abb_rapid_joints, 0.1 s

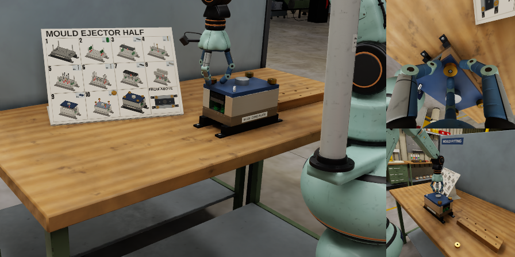R joints -11 19 108 -1 49 78, 450 83 1046, -1 0 -100, 41 -91 0, 41, tips 0 -29 146, 24 14 146, -25 14 147. Torso joints 318. Base. Camera -540 973 1380, 72 -60 -35, -63 -78 4
MoveAbsJ [-10.6,19.0,107.9,-1.2,49.5,77.5], vmax, fine, tool0;
g_MoveTo 41.0;
Set_thumb [0.0,-28.8,146.4];
Set_index [24.2,14.0,146.2];
Set_middle [-25.0,14.3,146.5];
Set_torso [318.2];
Set_base [0.0,0.0,0.0];

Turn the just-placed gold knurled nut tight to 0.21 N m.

MoveAbsJ [-10.4,19.0,107.8,-0.9,49.6,48.5], vmax, fine, tool0;
g_MoveTo 40.8;
Set_thumb [0.0,-28.9,146.4];
Set_index [24.5,14.1,146.3];
Set_middle [-24.7,14.2,145.9];
Set_base [0.0,0.1,0.0];
